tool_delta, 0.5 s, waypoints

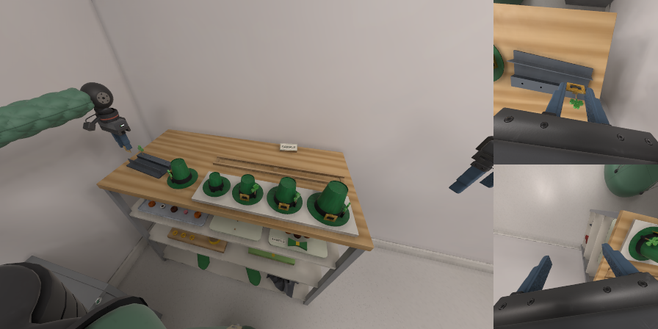R 561 298 281, 0 100 0, -98 0 -19, 89. L -530 394 604, 0 100 1, -91 -1 41, 33. Base. Head 14 39. Camera 515, 0 64 77, 100 0 0

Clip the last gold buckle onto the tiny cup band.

R500499500 L502390462500501496496 B500500500 E501500
